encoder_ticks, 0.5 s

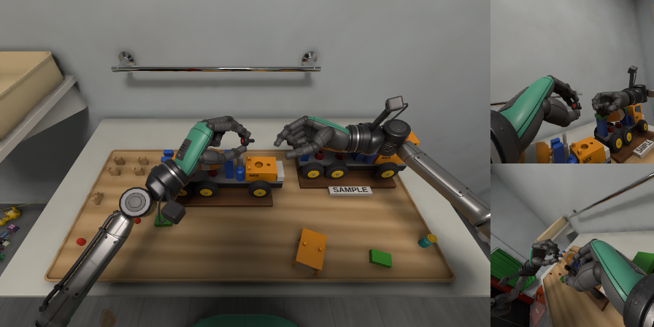R joints 34 46 -34 92 132 -59 -4, 463 -85 952, -49 84 -21, 85 51 6, 11, tips 15 28 124, 15 66 125, 6 43 74, -10 40 66, -21 39 59. L joints 0 25 -20 123 86 -14 -32, 462 8 973, 43 -82 -39, -61 6 -79, 14, tips 15 -31 124, 24 -61 126, 6 -60 125, -10 -42 56, -22 -42 51. Torso joints 244. Base. Head 0 43. Camera 136 0 1292, 64 0 -77, 0 -100 0
2430,2572,1660,3092,3552,1374,2003,11,15,28,124,15,66,125,6,43,74,-10,40,66,-21,39,59,2054,2337,1822,3452,3026,1885,1680,14,15,-31,124,24,-61,126,6,-60,125,-10,-42,56,-22,-42,51,244,0,0,2048,2048,2537

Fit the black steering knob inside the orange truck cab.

2476,2662,1649,3163,3430,1349,1968,11,15,29,124,15,66,125,6,43,74,-10,40,65,-21,40,59,2114,2188,1838,3477,2481,1561,2046,0,16,-44,120,22,-52,123,6,-55,122,-10,-43,56,-21,-41,51,245,0,0,2048,2049,2538
